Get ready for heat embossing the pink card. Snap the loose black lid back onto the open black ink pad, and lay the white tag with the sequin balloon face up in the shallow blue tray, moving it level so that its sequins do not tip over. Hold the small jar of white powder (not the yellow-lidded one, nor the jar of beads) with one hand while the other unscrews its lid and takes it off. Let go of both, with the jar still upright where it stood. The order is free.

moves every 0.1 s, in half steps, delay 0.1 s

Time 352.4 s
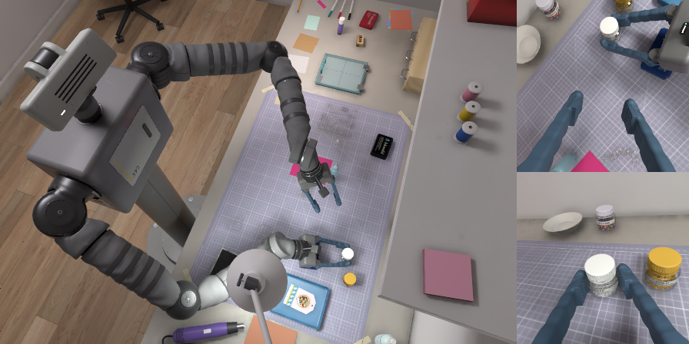C565 R555809309592539497497499400040e434747268 L539786345534588468407528479056e497720447

R427470523502496501500 L481506454516500518500
R411484531500494500500 L472508436523500526500
R399496536500494500500 L466508421527500530500
R403502535501494498500 L463508416530500532500
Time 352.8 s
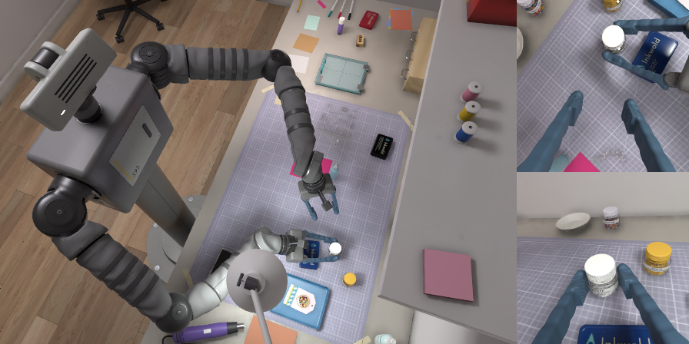C565 R543804313592540499500500400040e429745260 L536787337524594477404520481056e499718436

R422502530501494498500 L463506416530500532500
R445502520 L463508419529500531500
R471500510 L470506435524500524500
L478504454517500517500
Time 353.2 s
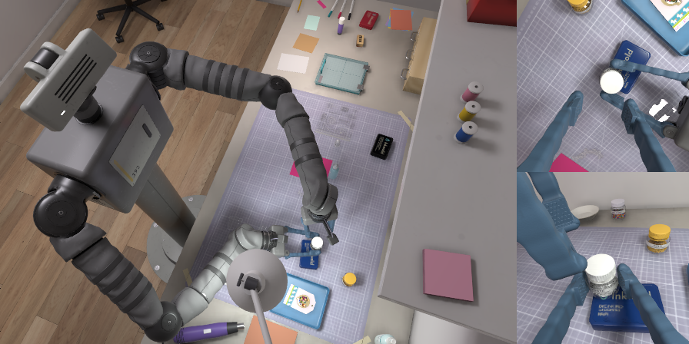C565 R530804318592539502502500400040e422748255 L530789323505600495401504483056e498715408

L489502476
L496500489503500503500
hold
R500500500
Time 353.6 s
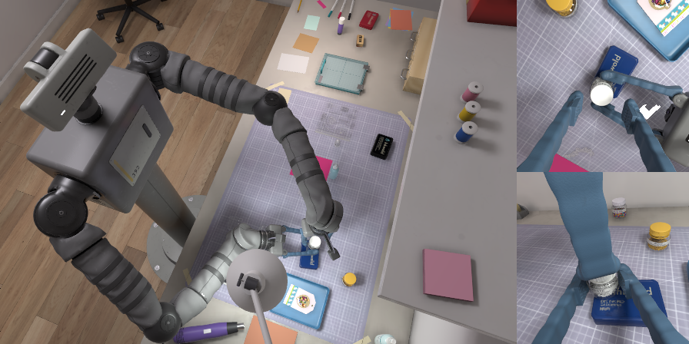C565 R529804318592539502503500400040e421749255 L527789318500600500401500484056e495715394

hold
L500502500
L501514498
L501526498e498508496
L503536497498500499500
L504536498
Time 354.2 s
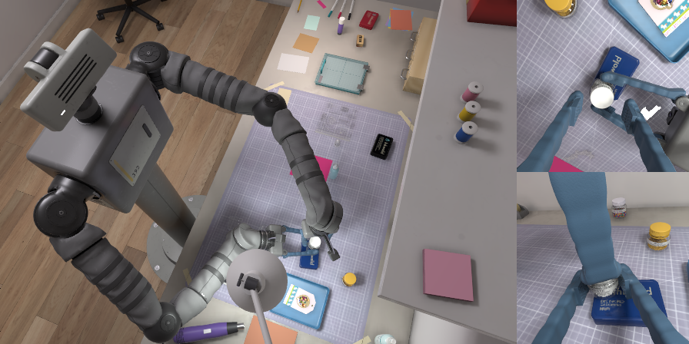C565 R529804318592539502503500400040e421749255 L528792318500600500401500483056e494716394

L501534498
L501528498
L500518500
L500510500
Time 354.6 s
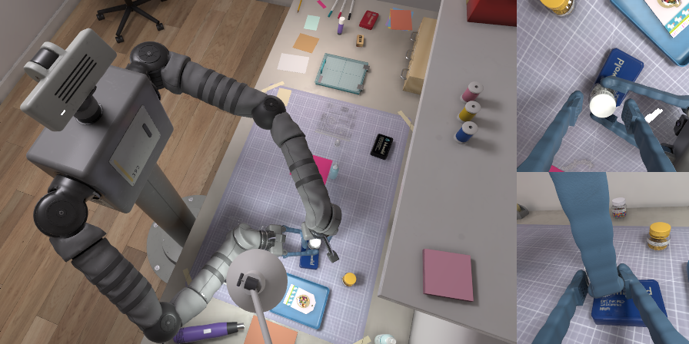C565 R529804318592539502503500400040e421749255 L528797318500600500401500483056e493718393

hold
L500500500500500500460
L500500500500500500460
L500500500500500500460
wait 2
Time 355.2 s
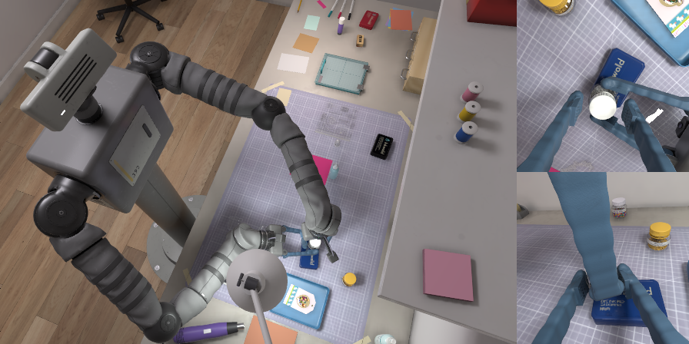C565 R529804318592539502503500400040e421749255 L528798318500600500401500484056e493719393

L500500500500500500460
L500500500500500500490
L500500500500500500490
L500500500500500500490
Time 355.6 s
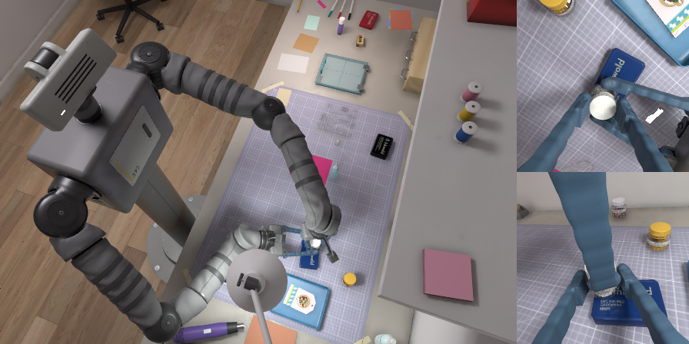C565 R529804318592539502503500400040e421749255 L528798318500600500401500484035e493719393

hold
hold
hold
hold
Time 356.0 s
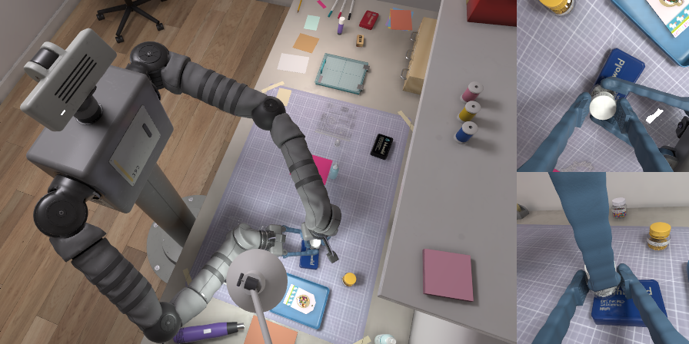C565 R529804318592539502503500400040e421749255 L528798318500600500401500484035e493719393

hold
L500500500500486500500
L500500500500470500500
L500498500500450500500
R500500500500506500500 L500498500500434500500
L500500500500418500500e501484496
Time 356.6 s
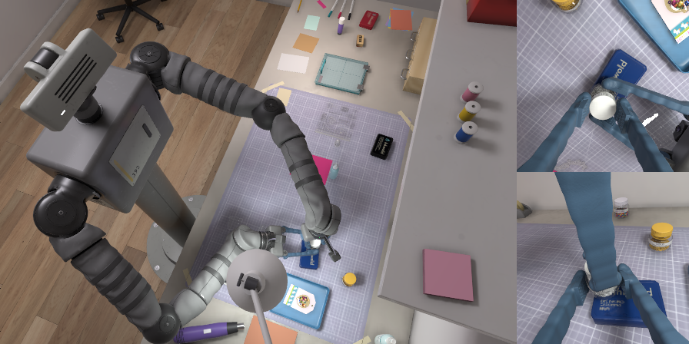C565 R529804318592539505505500400040e421748254 L528798318500600500404500472035e493719393

L500500500500412500500
L501500498500432500500
hold
hold
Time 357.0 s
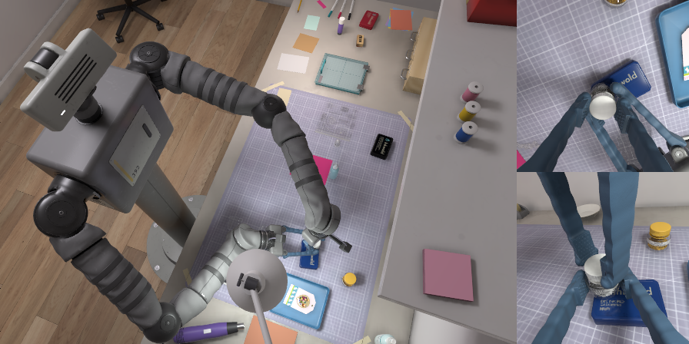C565 R529804318592539502502500400040e421749255 L528798318501600500427500432035e494717393

L500498500500498500500
hold
hold
L500500500500476503500
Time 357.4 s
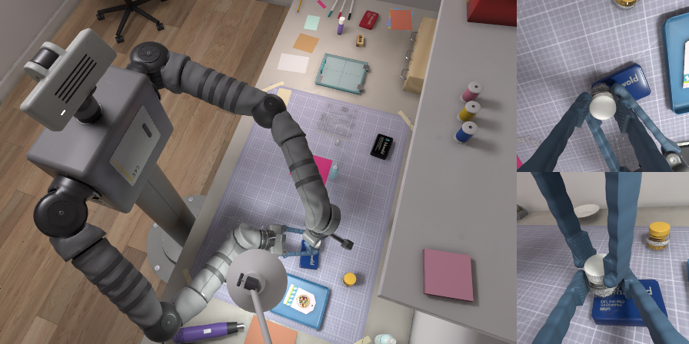C565 R529804318592539502502500400040e421749255 L528798318501600500430500429035e494716393

L500500500500450503500
L498500499499418502500
R500500500498502499500 L498498499500396500500e501482496
L498498499500382500500e501478493
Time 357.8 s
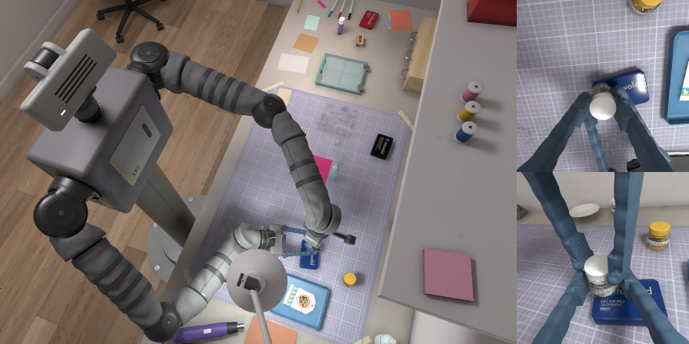C565 R529804318592540502502500400040e421749255 L528798318500600500449500414035e494716393

L500498500500376503500e499476492
L500498500499374502500
L500498500499374502500
L498498499499374502500
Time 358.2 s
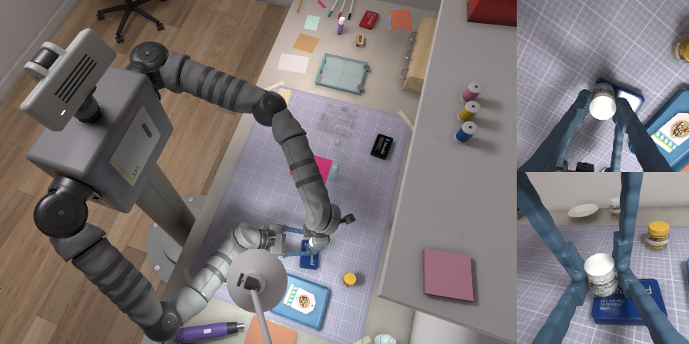C565 R529804318592540501501500400040e421749256 L528798318501600499518499402034e494712392

L498500499500374503500e499478489
L498498499500374503500
L500498500500374503500
L500498500499374502500
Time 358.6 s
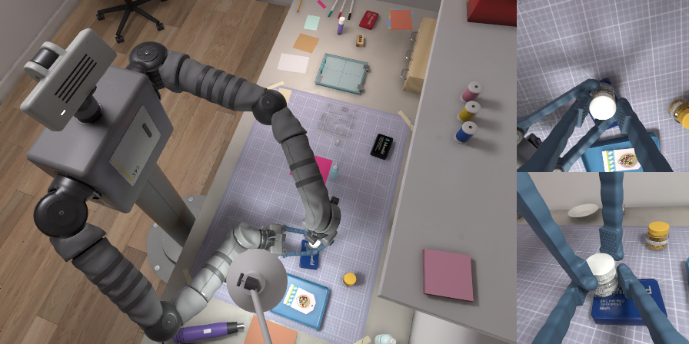C565 R529804318592540501501500400040e421749256 L528798318501600500580499440034e494709391

L501498498500374500500e496476489
L500498497500374500500e496474486
L498498499499374502500e494474485
L500498500499374502500
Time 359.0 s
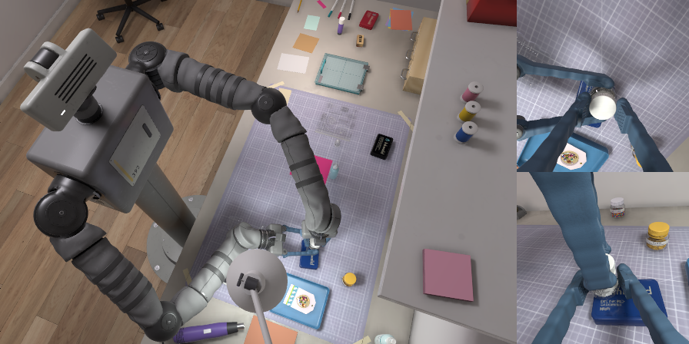C565 R529804318592539501501500400040e421749256 L528797318501600500599499511034e493705389

L500498500499374502500e498490496
L501498498500376500500
L501498498500374500500e500502500
L500498500500374500500
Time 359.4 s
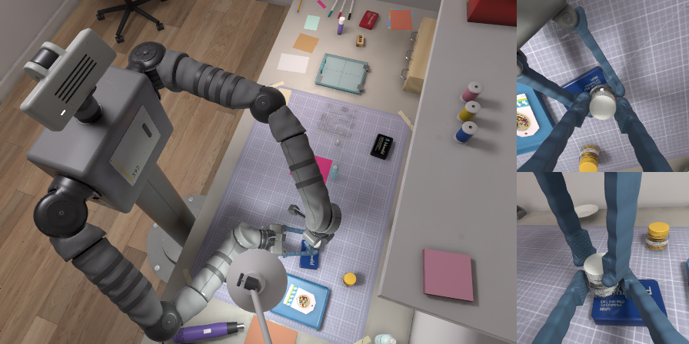C565 R529804318592539501501500400040e421749256 L528797318500600500566500576034e493702388

R499500502 L500498500499374502500e500502503
L500498500499374502500e500496500
L500498500500374500500e500502503
L501498498500374500500e500498500
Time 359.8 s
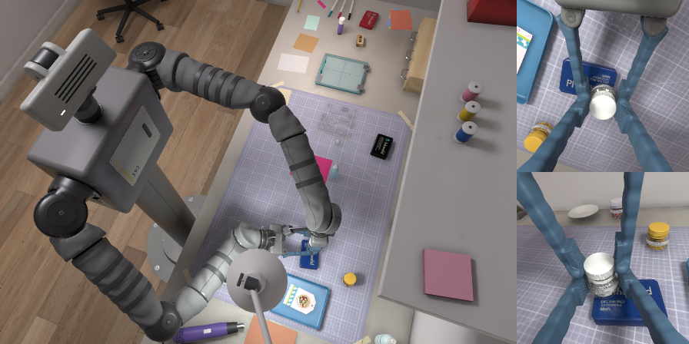C565 R529804318592539501501500400040e421749256 L528797318500600500497500600034e493702388

L500498500500378500500e500504503
L500498500500388500500e500498500
L500498500500404500500
L500496500500436500500
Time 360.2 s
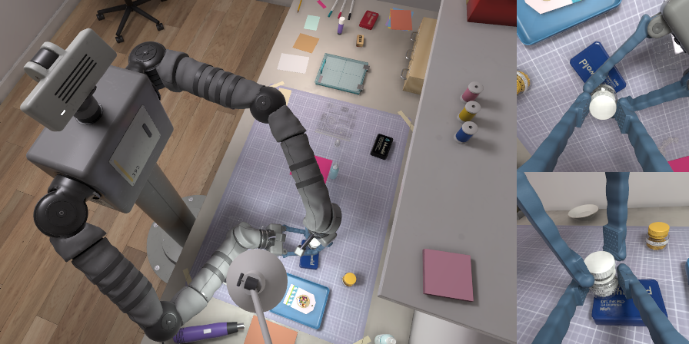C565 R529804318592539501501500400040e421749256 L528797318500600500431500573034e493702388

L500492500
R500500500500498500500 L500490500
L500490500
hold
